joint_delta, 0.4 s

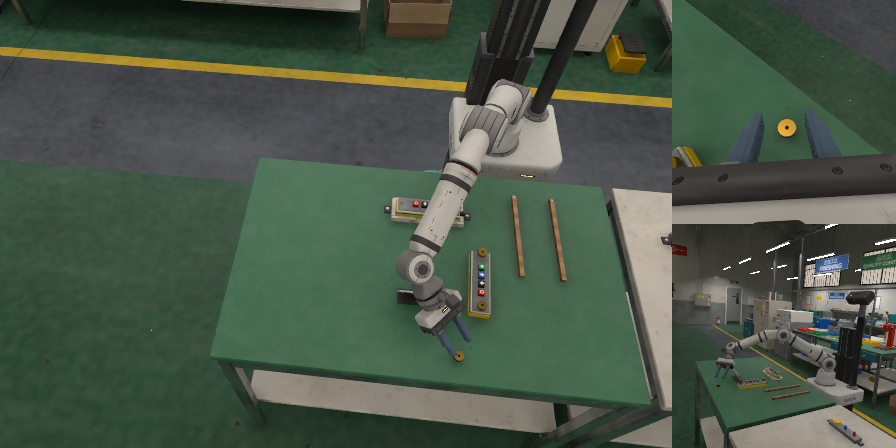R joints 23 56 59 56 61 82, 819 -149 69, 50 57 -65, 75 -67 -1, 42. Torso joints 370. Base. Camera 1262 -396 1206, -55 -6 -83, -11 99 0

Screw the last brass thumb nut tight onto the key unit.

R500511507513488480500 B500500500
